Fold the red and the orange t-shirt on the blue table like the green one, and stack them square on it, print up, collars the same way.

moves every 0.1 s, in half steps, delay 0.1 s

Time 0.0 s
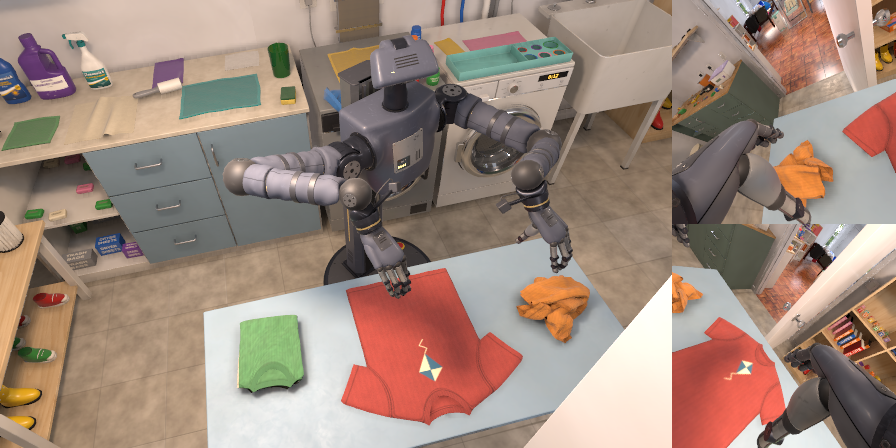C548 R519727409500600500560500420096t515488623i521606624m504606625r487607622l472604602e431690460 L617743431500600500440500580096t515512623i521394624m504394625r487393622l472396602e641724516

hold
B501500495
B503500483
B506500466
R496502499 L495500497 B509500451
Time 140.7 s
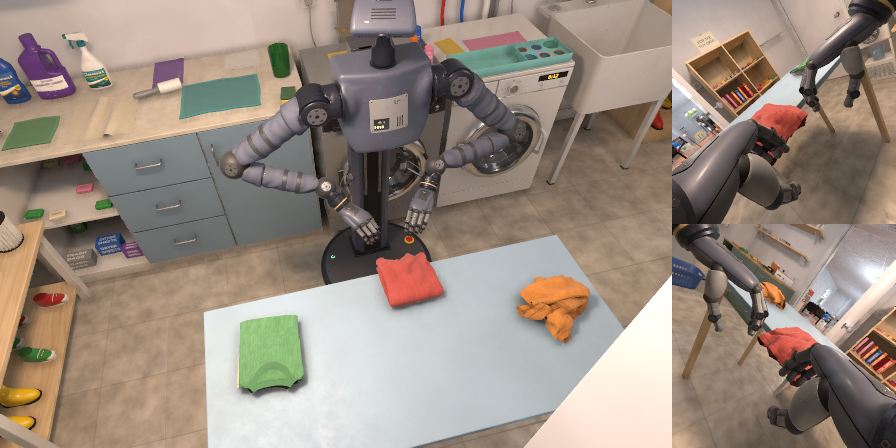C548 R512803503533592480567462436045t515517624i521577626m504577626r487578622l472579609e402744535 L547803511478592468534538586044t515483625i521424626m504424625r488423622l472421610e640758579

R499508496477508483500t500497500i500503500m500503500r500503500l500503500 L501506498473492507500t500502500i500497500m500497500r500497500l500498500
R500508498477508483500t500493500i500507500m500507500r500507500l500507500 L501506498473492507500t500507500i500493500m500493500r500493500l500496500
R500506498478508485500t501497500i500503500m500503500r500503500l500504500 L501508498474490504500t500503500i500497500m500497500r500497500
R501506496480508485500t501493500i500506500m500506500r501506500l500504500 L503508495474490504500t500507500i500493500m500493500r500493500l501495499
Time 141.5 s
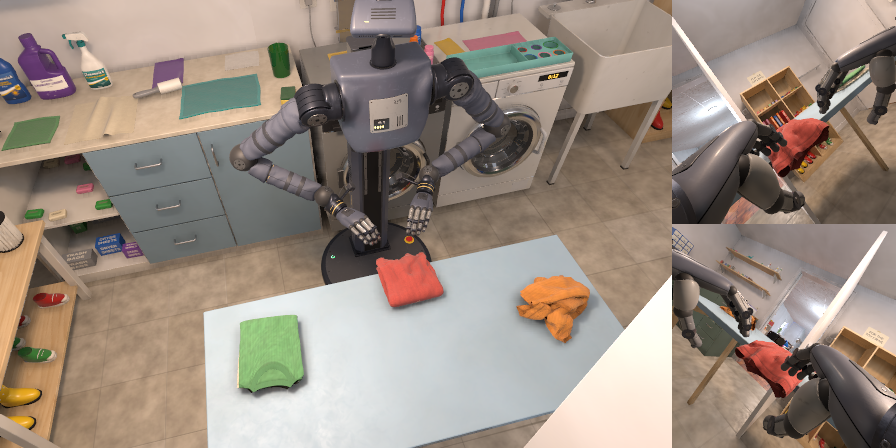C548 R512805500549572450547430446068t515505624i521589626m504589626r488589622l473591609e407752552 L548805508477571434520570569069t515495625i521411626m504411626r487411622l473409608e632763593

R502506493480504487500i500504500r500504500 L500506494476496504500t500505500i500495500m500495500r500495500l500496498
R502508493482506486500t500495500i500504500m500504500r500505500l500504498 L500508494479496505500t500504500i500496500m500496500r500496500l500496499
R502508493482506488500t500496500i500504500m500504500r500504500l500504498 L502508493479496505500t500505500i500495500m500495500r500496500l500496498
R502506493482504488500t500496500i500504500m500504500r500504500 L500506492479496505500l500497499
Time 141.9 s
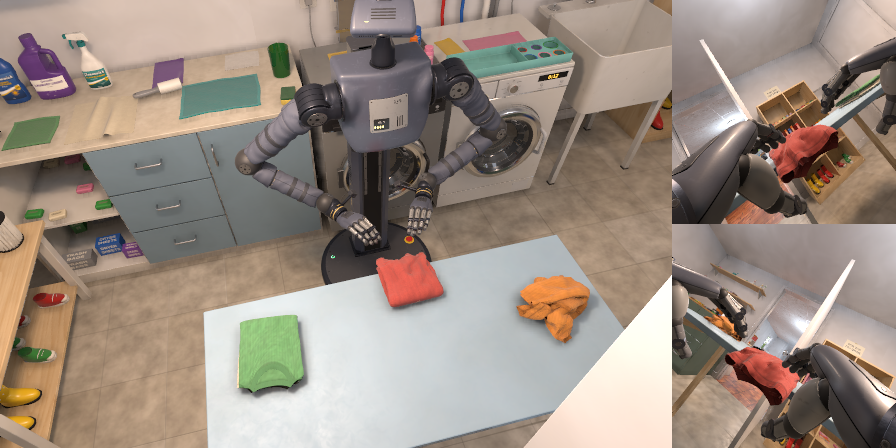C548 R513806499553558439537419455081t515499624i521595626m504595626r487595622l473596607e411756551 L548806507477558422515581556082t515502625i521405626m504405626r487404622l472404606e629765591

R502506493484504487500t500496500i500504500m500505500r500504500l500503499 L500506492480496503500t500504500i500496500m500496500r500496500l500497499
R502506493484504487500t500497500i500503500 L498506492480496503500
R504506493482504488500t500496500i500503500m500504500r500504500l499503499 L500506492481496505500t501503500i500497500m501497500r500496500l500498499
R504508493482502488500 L500506492481496505500
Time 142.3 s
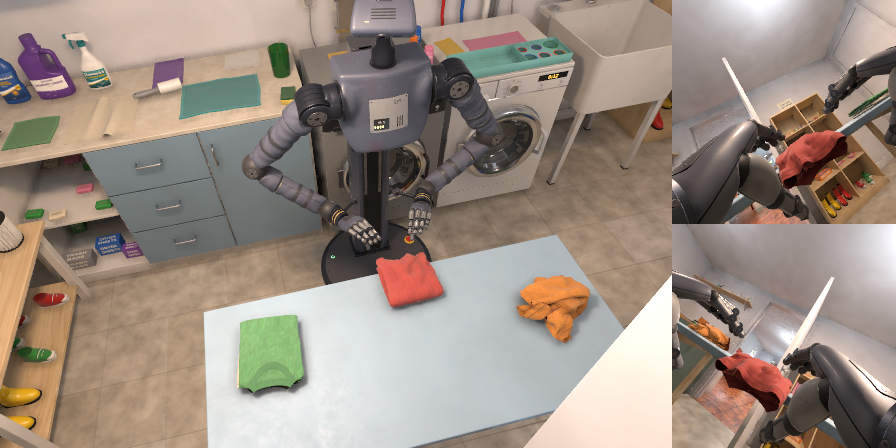C548 R513807497556545430527410465092t515493624i521600626m504600626r487600622l472600605e416761550 L548807505478545413511590543093t514507625i521399626m503400626r487400622l472400604e625769588

R504508493485502489500t500497499i500503499m500503499r500504500l500503499 L500508492481496505500t500503499i500498499m500496500r500496499l500497499
R504506491485502489500 L500508492480498503500i500497499
R504506491487502489500 L500506492482498503500
R503504495492502494500 L500504494490498502500
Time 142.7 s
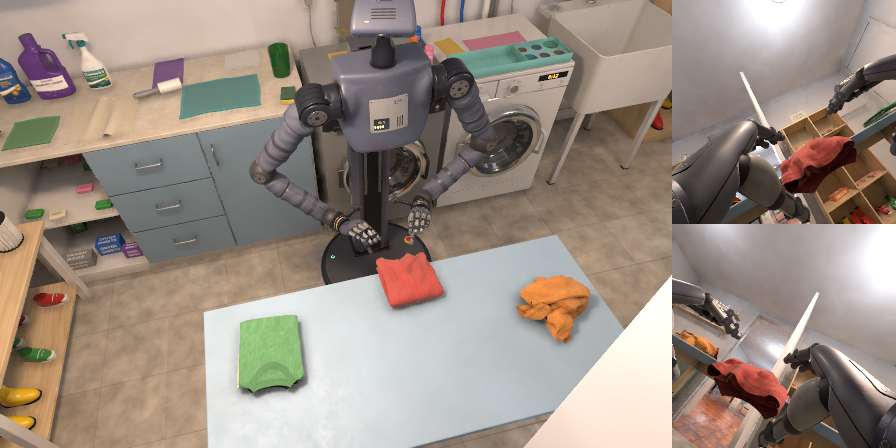C548 R514808495558531425519405476096t515490624i521603625m504604625r487605622l472602603e421766549 L548808503478530407507595529096t515510624i521399626m504396626r487395621l472398604e620773584

hold
hold
L500498500
R500500498 L500500498500500500500
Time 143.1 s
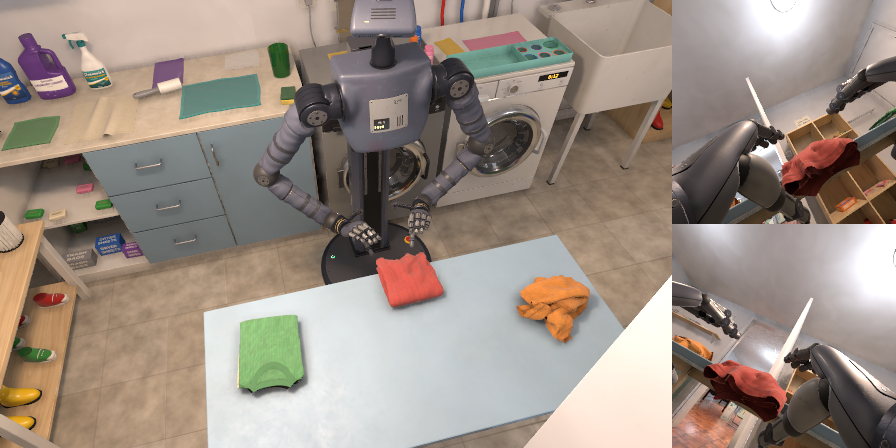C548 R515808494559526423516403479096t515489623i521604625m504604625r487605622l472603603e424768549 L548808502479526406505597525096t515511623i521397625m504396626r487395621l472398604e618774583

R503508489495500497500 L501508489496500501500
R507514480492500494500m500501500 L503514479490500502500
R508516475492500492500 L504518474488500503500
R508516475492500494500 L504516474490500502500t500501500
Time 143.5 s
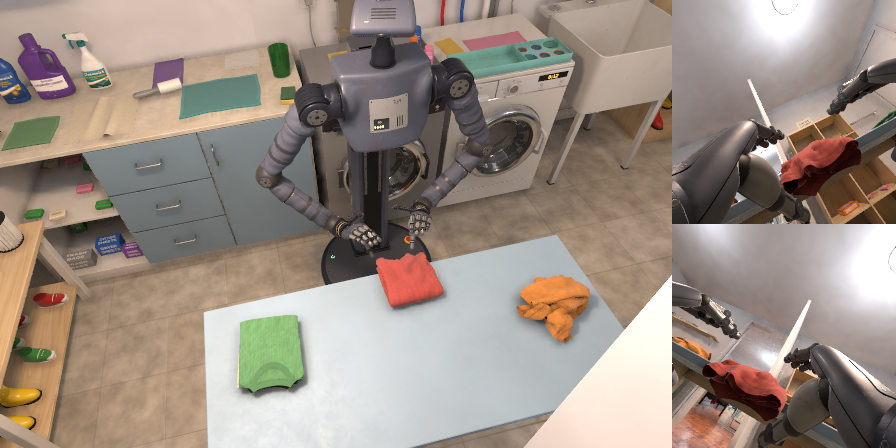C548 R516810492559522422513402483096t515489623i521604625m504605625r487605622l472603603e428771546 L549810499479521405504598521096t515511623i521397625m504396626r487395621l472398604e615776579

R507516478490500494500 L502514477490500502500
R507514478493500496500 L502514477490500502500
R507512478495500495500 L504512476492500500500
R506508476495500497500 L504508476494500500500
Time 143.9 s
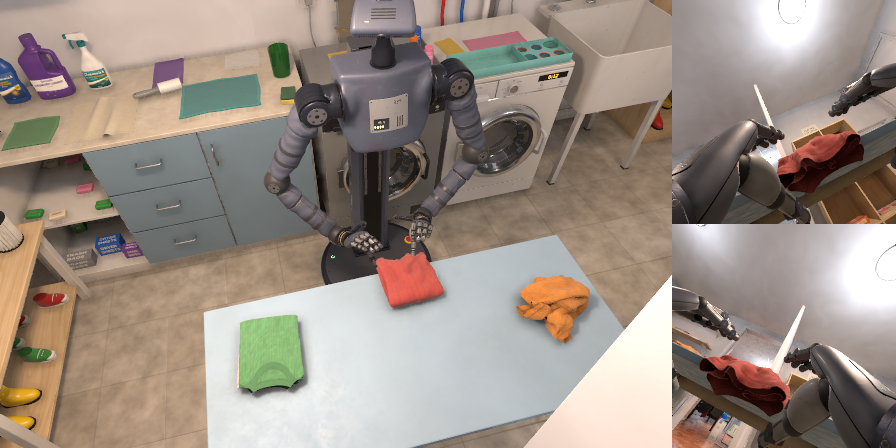C548 R517812487560515421509401488096t515489623i521604625m504605625r487605622l472603603e433773543 L549812494478514403503599514096t515512623i521397625m504396626r487395621l472398604e611777575

R507506478495500497500e518506473 L504506476496500501500
R507504478e515504469 L504504476
R506502476498500499500 L504502476498500500500
R504502476 L505502478
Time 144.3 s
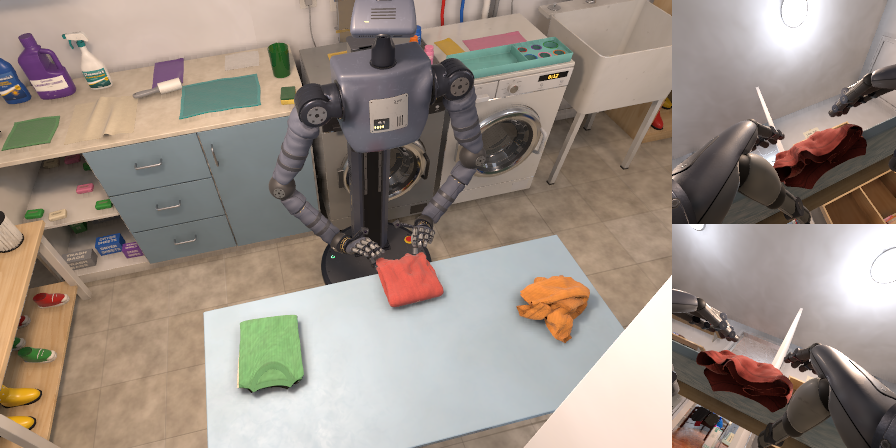C548 R518814482560511421507401492096t515489623i521604625m504605625r487605622l472603603e437775538 L550814489478511403502599511096t515511623i521397625m504396626r487395621l472398604e609778570

R505500478 L505502478498500500500
R505500478500500500500 L504500476
R505500478 L504498476
R505500478500500498500 L505498478
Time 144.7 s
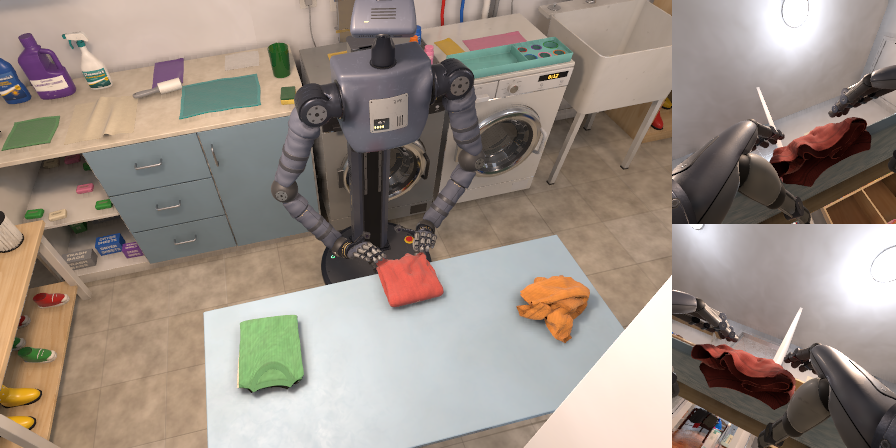C548 R520814476561510421506400492096t515489623i521604625m504605625r487605622l472603603e440776535 L551814483478509403502600509096t515511623i521397625m504396626r487395621l472398604e607779566

R505498478 L505500480
R505498478 L505500480498500500500
R503500481 L503500481
R502500483 L504500483
